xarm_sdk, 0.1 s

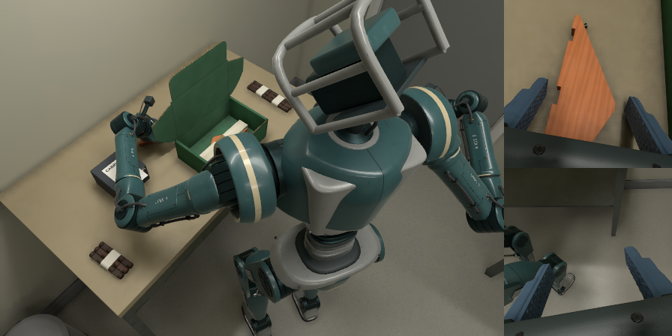R 199 -378 140, 44 44 -79, 71 -70 1, 80. L 529 294 16, 34 -61 -72, -88 -48 0, 88. Base. Camera -313 366 973, 51 -24 -82, -36 -93 5
right.set_servo_cartesian([198.5, -378.3, 139.7, 179.3, -38.1, 46.0])
right.set_gripper_position(619)
left.set_servo_cartesian([528.9, 293.8, 15.6, -180.0, -44.3, -61.1])
left.set_gripper_position(679)
base.move(0.0, 0.0, 0.0)

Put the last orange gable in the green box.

right.set_servo_cartesian([198.4, -378.5, 139.5, 179.3, -38.1, 46.0])
left.set_servo_cartesian([529.0, 293.8, 15.6, -180.0, -44.3, -61.6])
left.set_gripper_position(370)
base.move(0.0, -0.1, 0.0)
